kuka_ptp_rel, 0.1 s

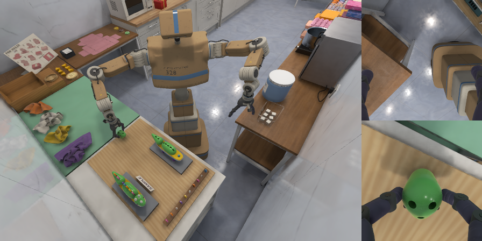R joints 100 62 -125 89 -63 4 -40, 361 -484 872, 0 0 -100, -92 38 0, 44, tips 0 -30 146, 0 31 146. L joints 123 38 -126 88 -76 26 -135, 431 358 1042, 0 0 -100, 0 -100 0, 126, tips 0 75 146, 0 -74 147. Torso joints 543. Base. Camera 1115 -28 1915, -62 0 -79, 8 99 -7

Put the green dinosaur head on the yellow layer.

R: PTP_REL {A1 -0.01, A2 -0.08, A3 -0.01, A4 -0.06, A5 0.00, A6 0.03, A7 0.02}
R: GRIP(29.5)
L: PTP_REL {A1 -0.05, A2 -0.04, A3 -0.04, A4 -0.13, A5 0.02, A6 0.03, A7 -0.09}
SET_base({forward 1.0, left 0.5, turn_left 0.21})
